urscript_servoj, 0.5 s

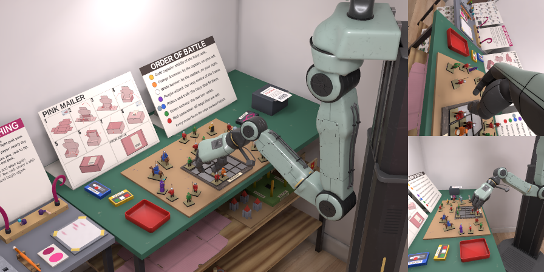R joints 36 -14 133 15 -74 -53, 441 -200 93, 15 -40 -90, 98 19 8, 9, tips 20 36 148, 21 76 150, 8 52 90, -13 48 80. Torso joints 658. Base. Camera 287 1518 1370, 8 -83 -55, -100 -9 -1
servoj([0.6203, -0.2384, 2.3137, 0.2613, -1.2872, -0.9172])
rq_move(234)
set_thumb([0.020, 0.036, 0.148])
set_index([0.021, 0.076, 0.150])
set_middle([0.008, 0.052, 0.090])
set_ring([-0.013, 0.048, 0.080])
set_torso([0.658])
set_base([0.000, 0.000, 0.0000])

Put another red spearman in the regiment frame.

servoj([0.2124, -0.2292, 2.2675, -0.3876, -1.2259, -0.2858])
set_thumb([0.019, 0.036, 0.148])
set_middle([0.007, 0.052, 0.090])
set_ring([-0.013, 0.049, 0.080])
set_base([0.000, 0.000, -0.0004])
